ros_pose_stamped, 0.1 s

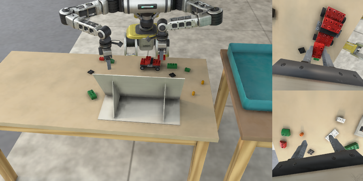R 368 -248 93, 0 1 -100, 98 22 0, 74. L 309 78 95, 0 1 -100, -100 5 0, 30. Base. Camera 1615 -70 948, -76 -1 -65, 1 100 -3
right_pose: {position: {x: 0.3680, y: -0.2484, z: 0.0927}, orientation: {x: -0.626, y: -0.780, z: -0.001, w: 0.003}}
right_gripper: {position: 0.0744}
left_pose: {position: {x: 0.3091, y: 0.0776, z: 0.0952}, orientation: {x: -0.689, y: 0.724, z: 0.003, w: 0.003}}
left_gripper: {position: 0.0304}
base: {forward: 0.0000, left: 0.0000, turn_left: 0.000}

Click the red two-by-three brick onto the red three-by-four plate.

right_pose: {position: {x: 0.4201, y: -0.2882, z: 0.0837}, orientation: {x: -0.588, y: -0.809, z: 0.002, w: 0.000}}
left_pose: {position: {x: 0.2861, y: 0.0556, z: 0.0892}, orientation: {x: -0.651, y: 0.759, z: 0.000, w: 0.000}}
left_gripper: {position: 0.0207}
base: {forward: 0.0000, left: -0.0001, turn_left: 0.000}
